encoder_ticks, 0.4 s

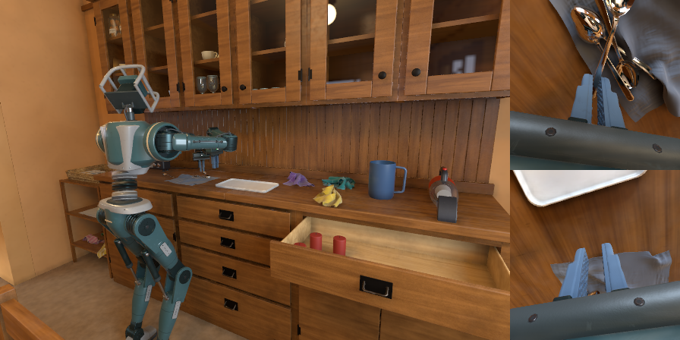R joints 84 30 -79 93 -95 97 149, 486 -117 290, 0 0 -100, -100 -4 0, 18. L joints 94 15 -106 63 100 -78 101, 571 89 232, 0 -1 -100, -82 58 0, 8. Torso joints 436. Base. Camera -770 -1289 599, 80 56 -20, 57 -82 -3
3003,2394,1144,3102,968,3157,3742,18,3113,2218,839,2765,3189,1164,3199,8,436,0,0,2048

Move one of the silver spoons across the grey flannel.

3003,2394,1144,3102,968,3156,3742,18,3115,2220,842,2772,3188,1161,3186,6,436,0,0,2048
